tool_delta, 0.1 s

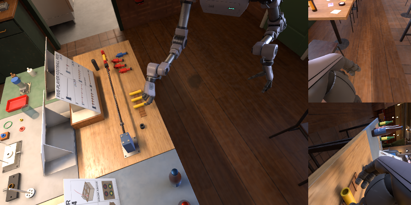R -171 972 691, -61 77 -20, 32 0 -95, 39, tips 15 20 124, 23 74 126, 5 74 125, -11 40 66, -27 38 60. L 571 958 750, -50 86 -8, -65 -31 70, 96, tips 15 12 123, 26 -105 124, 5 -106 125, -16 -106 122, -40 -102 103. Base. Camera 1873, -9 82 56, 99 11 0

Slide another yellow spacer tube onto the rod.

R501500516500500500500t500500500i500500500r500501499l500500499 L500500500t500500500i500500500m500500500 B500500500
